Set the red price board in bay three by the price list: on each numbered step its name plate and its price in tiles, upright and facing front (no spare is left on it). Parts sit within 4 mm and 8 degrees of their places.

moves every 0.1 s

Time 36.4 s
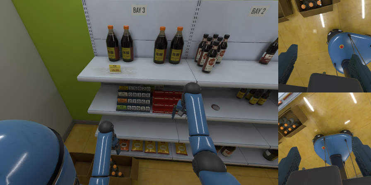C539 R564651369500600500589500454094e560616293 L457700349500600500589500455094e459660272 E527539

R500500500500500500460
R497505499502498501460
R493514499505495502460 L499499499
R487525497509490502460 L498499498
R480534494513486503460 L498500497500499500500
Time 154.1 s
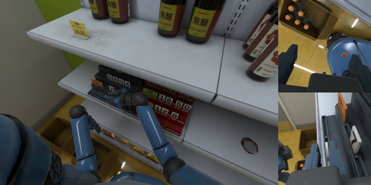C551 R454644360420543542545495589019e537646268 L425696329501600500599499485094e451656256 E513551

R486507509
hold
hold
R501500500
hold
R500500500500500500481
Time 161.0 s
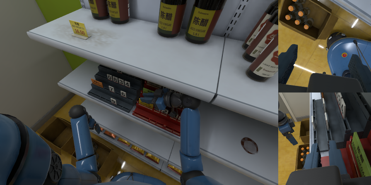C551 R503628347422547541545498589018e555651259 L425696329500600500599499485094e451656256 E513551

R453497524
R453498524500500498500
R453499525
R454500526500501499500
R454501525500501499500
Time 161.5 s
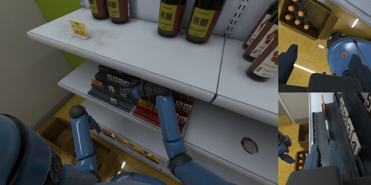C551 R477628360423550541545497589018e544645272 L425696329501600500599499485094e451656256 E513551

R454501525500500498500
R454502526
R455504526
R456505526
R458506525501500500500
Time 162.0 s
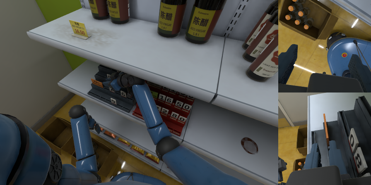C551 R451630374424551540545496589018e531634284 L425696329501600500599499485094e451656256 E513551

R461507523502500500500
R466509520502501501500
R470510518
R477511515501500502500
R483511511502500502500
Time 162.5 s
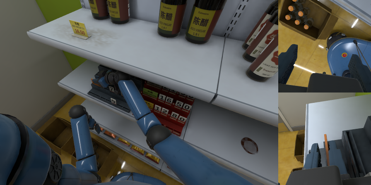C551 R434635384423548541545495589018e521622292 L425696329501600500599499485094e451656256 E513551

R490510507
hold
R501501501500500501500
R501500500
hold
R500500500500500500481
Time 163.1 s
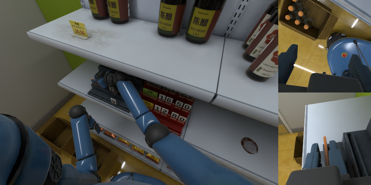C551 R432637385422547542545495589018e519620293 L425696329501600500599499485094e451656256 E513551

hold
hold
hold
hold
hold
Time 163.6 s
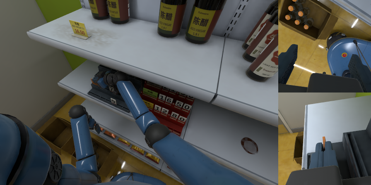C551 R432637385422547542545495589004e519620293 L425696329501600500599499485094e451656256 E513551

R500495500
R500488500
R504484496
R512486490500500499500
R520489484
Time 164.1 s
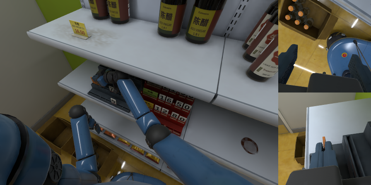C551 R435632383423547542545495589004e521622291 L425696329501600500599499485094e451656256 E513551

R526490479
R532493475500500499500
R536495473499500499500
R540497471
R542500470499499499500
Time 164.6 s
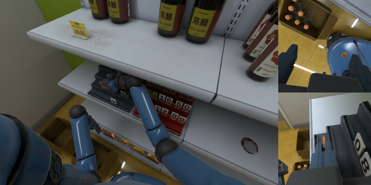C551 R453628369423548542546495589004e531636281 L425696329501600500599499485094e451656256 E513551

R543502469
R543503470
R543505470500500499500
R543506470
R543507471
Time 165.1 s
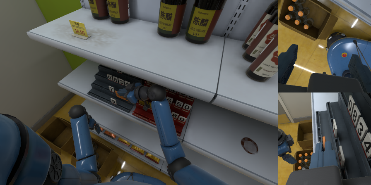C551 R477630353424550542546494589004e544647267 L425696329501600500599499485094e451656256 E513551

R542509472499499500500
R538511473
R534512475
R529512479500500501500
R523513483501500501500
